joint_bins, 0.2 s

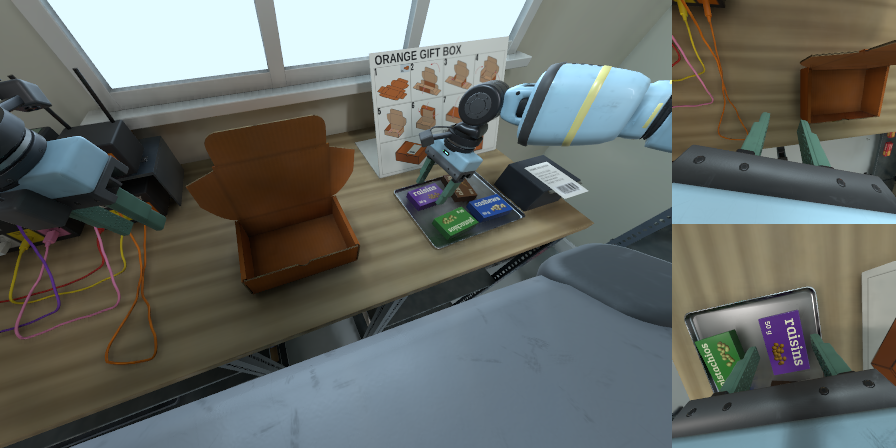R joints 136 63 -120 95 107 -72 -68, 507 -382 43, -2 18 -98, 100 8 -1, 72. L joints 123 49 -74 120 99 -94 59, 446 177 203, 14 -18 -97, -23 -96 14, 40. Torso joints 399. Base. Head -18 53. Camera 187 -23 445, 57 -19 -80, -31 -95 0

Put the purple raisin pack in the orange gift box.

122 127 128 127 126 133 128 167 128 128 128 128 128 128 128 92 128 128 128 128 128 128
